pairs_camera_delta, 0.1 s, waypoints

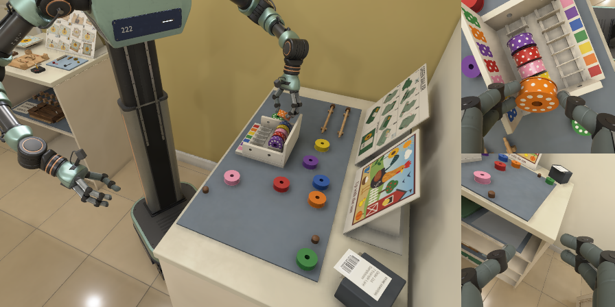R -348 115 870, 85 50 15, -3 33 -94, 56, tips 0 -37 145, 12 36 146, -12 37 147. L 208 -163 1174, -10 89 44, -63 -40 67, 47, tips 0 32 145, 12 -29 146, -12 -34 146. Base. Camera 782, 0 -76 -66

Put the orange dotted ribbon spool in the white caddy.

R: position x=+0 y=+0 z=+0 rotation rx=-0.3 ry=-0.3 rz=+0.2 grip=+1 thumb thumb_x=+0 thumb_y=+0 thumb_z=+0 index index_x=+0 index_y=+0 index_z=+0 middle middle_x=+0 middle_y=+0 middle_z=+0 | L: position x=-17 y=+20 z=-28 rotation rx=-13.0 ry=-5.5 rz=+3.3 grip=-14 thumb thumb_x=+0 thumb_y=-11 thumb_z=-3 index index_x=+0 index_y=+4 index_z=-1 middle middle_x=+0 middle_y=+13 middle_z=-2 | base forward=+0 left=+0 turn_left=-0.1
